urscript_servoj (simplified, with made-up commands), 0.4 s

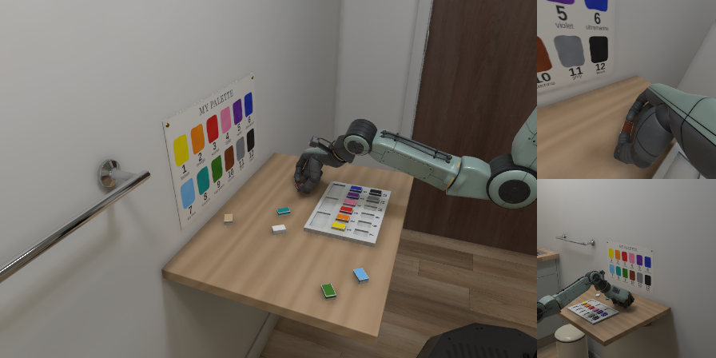R joints 10 10 97 -21 -66 69, 677 -143 807, 43 17 -89, 37 -93 0, 14, tips 23 32 129, 24 77 131, 8 53 85, -14 49 76. Torso joints 620. Base. Camera 531 823 1375, 21 -85 -48, -98 -22 -3
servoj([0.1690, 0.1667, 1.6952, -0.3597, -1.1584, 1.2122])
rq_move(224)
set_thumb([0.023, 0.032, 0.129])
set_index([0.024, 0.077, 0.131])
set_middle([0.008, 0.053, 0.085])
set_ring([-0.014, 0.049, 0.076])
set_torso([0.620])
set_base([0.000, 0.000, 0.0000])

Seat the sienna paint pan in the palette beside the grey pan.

servoj([0.1845, 0.1411, 1.7761, -0.3035, -1.1888, 1.1243])
rq_move(255)
set_thumb([0.023, 0.038, 0.127])
set_index([0.025, 0.069, 0.128])
set_middle([0.008, 0.053, 0.080])
set_ring([-0.014, 0.049, 0.072])
